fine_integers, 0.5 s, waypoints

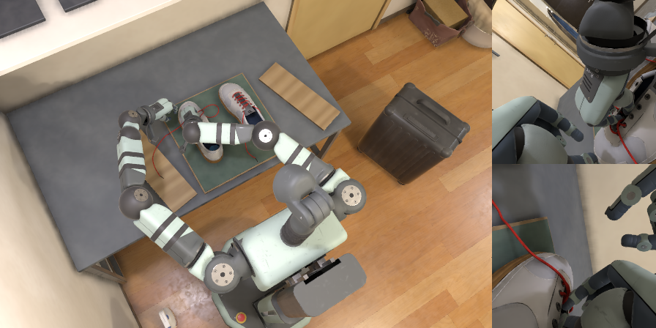R 613 11 854, 10 -46 -88, 99 12 4, 1, tips 13 29 104, 14 48 105, 5 36 61, -8 34 55. L 639 88 918, 6 -29 -95, -29 91 -30, 9, tips 13 -24 104, 13 -55 105, 6 -37 62, -8 -34 55. Base. Camera -30 280 2260, 27 -23 -94, -51 -86 6
61297,1063,85436,18144,20257,-4029,61,1268,2880,10407,1364,4764,10514,517,3639,6135,-843,3369,5458,63874,8804,91838,-4728,30591,-4717,881,1289,-2440,10443,1300,-5450,10503,560,-3711,6245,-844,-3402,5550,0,0,0

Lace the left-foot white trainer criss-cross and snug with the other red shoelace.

61403,378,84123,18149,20257,-4006,159,1277,2920,10432,1274,5008,10529,516,3658,6213,-845,3379,5532,63886,8780,91834,-4732,30599,-4699,900,1302,-2412,10448,1322,-5450,10523,558,-3708,6251,-843,-3410,5551,0,-3,1
